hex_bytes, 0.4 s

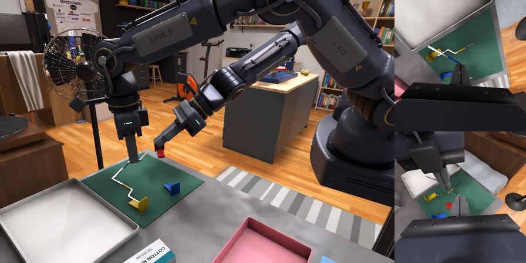R -86 255 531, -75 63 -21, -27 0 96, 1. L -139 271 473, 8 100 3, -35 0 94, 2. Camera 356, 2 39 92, 100 -4 0

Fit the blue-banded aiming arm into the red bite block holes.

82481E81A7ED7F47F9FFF7657297F37AE7FC478FF2
